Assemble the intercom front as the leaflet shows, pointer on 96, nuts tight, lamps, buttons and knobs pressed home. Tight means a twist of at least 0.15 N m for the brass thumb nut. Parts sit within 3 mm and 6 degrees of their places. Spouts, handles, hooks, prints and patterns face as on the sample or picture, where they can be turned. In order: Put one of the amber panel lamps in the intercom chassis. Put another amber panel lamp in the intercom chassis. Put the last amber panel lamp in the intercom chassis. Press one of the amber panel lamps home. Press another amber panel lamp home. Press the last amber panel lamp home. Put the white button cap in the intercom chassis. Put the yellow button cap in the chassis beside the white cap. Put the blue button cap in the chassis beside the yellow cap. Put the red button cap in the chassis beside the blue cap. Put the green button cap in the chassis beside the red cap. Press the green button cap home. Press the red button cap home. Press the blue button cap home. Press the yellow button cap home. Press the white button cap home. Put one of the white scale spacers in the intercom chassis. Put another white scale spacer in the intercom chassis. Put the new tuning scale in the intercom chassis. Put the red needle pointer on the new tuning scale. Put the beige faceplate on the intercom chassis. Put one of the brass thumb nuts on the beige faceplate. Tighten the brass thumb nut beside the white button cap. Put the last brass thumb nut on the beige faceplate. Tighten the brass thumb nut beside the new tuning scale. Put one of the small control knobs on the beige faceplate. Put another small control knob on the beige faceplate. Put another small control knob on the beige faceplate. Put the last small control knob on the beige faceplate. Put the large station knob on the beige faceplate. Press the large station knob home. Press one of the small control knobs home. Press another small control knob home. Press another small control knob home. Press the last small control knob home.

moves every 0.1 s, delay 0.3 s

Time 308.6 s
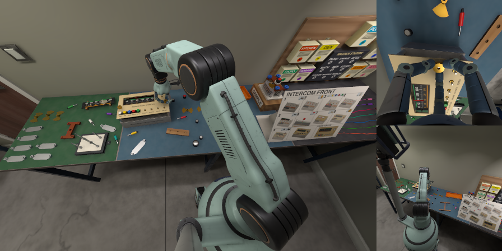C559 R468640382500600500465500406019t500482646i514508645m485509645e512543316 E495560

R500500500500555499500
R501500500500555500500
R501500500500556500500
R501500500500555499500
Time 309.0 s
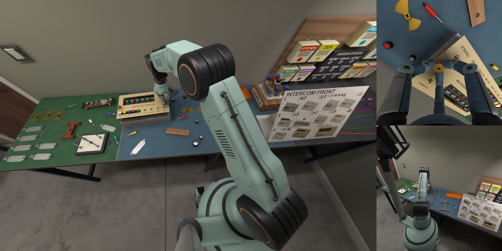C559 R467640382500600500407500464018t500482645i514508645m485509645e512543316 E495560

R501500500500556499500i487495493m511490493
R501500500500556500500
R501500500500555500500
R501500500500555499500
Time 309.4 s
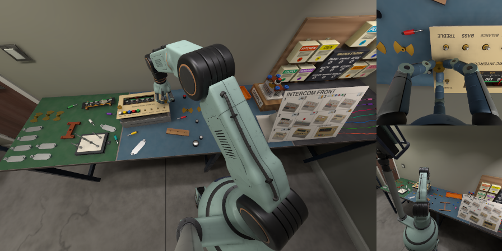C559 R467640382500600500411500545018t500483645i514508645m485510645e512543316 E495560

R501500499500556499500
R502500499500555500500
R502500499500555500500
R501500499500555499500
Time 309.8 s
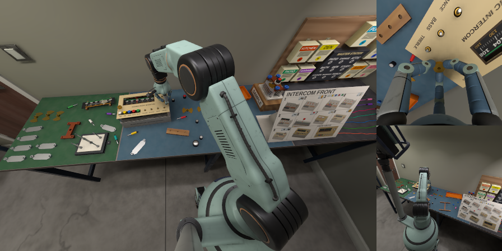C559 R467640382500600500475500597018t500483645i514509645m485509645e512543316 E495560

R501500499500555499500
R501500499500556499500
R501500499500556499500
R501500498501555499500
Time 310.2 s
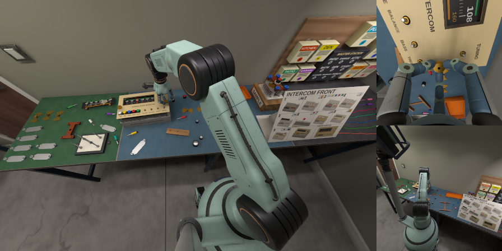C559 R467640382500600500555500583018t500483645i514509645m485509645e512543316 E495560

R501500498501556500500
R501500499500555500500t500507497i490496496m509494496
R500500499500556500500t500502499i497499499m503498499
R500500499500552499500t500499500i501501500m499501500
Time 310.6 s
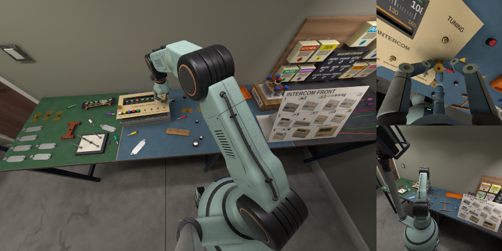C559 R467640382500600500599500514018t500482646i514508645m485509645e512543316 E495560

R500500499500532499500t500497500i503502500m497501500
hold
Ri501501500
R500500500500500500500i501501500m499501500
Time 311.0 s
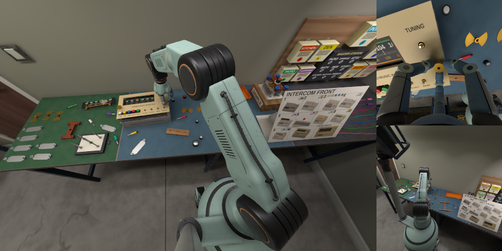C559 R468640382500600500577500437021t500481646i516508646m485509646e512543316 E495560

Rt500499501i502501501m498501501
R500500500500496500500t500498501
R500500500500477501500i502501501m498501501
R500500500500456501500
R500500500500447500500
